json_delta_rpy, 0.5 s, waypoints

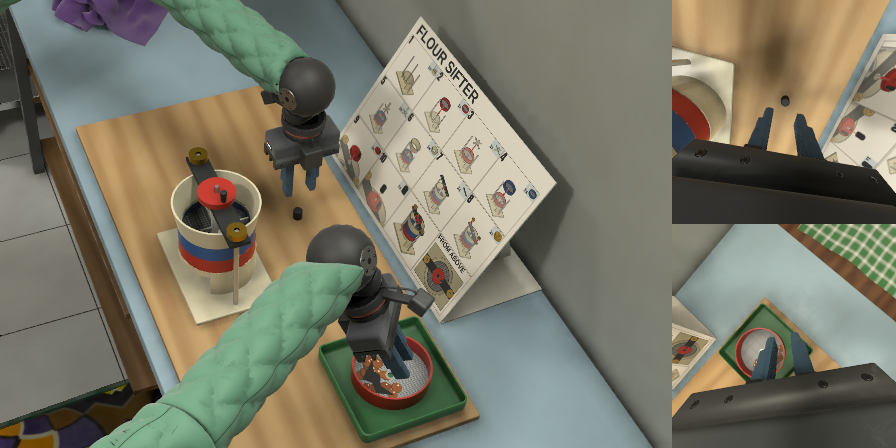R 958 -34 157, 46 -9 -88, -19 -98 0, 20. L 812 358 92, 0 0 -100, 90 43 0, 30. Base. Camera 779 -906 1369, 5 68 -73, 100 0 7

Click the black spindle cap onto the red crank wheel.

{"right": {"position": {"x": 0.1, "y": -0.4, "z": 0.6}, "rotation": {"roll": 0.1, "pitch": 0.0, "yaw": 0.0}}, "left": {"position": {"x": 0.7, "y": 1.3, "z": -64.8}, "rotation": {"roll": 0.1, "pitch": -0.1, "yaw": -0.9}}}
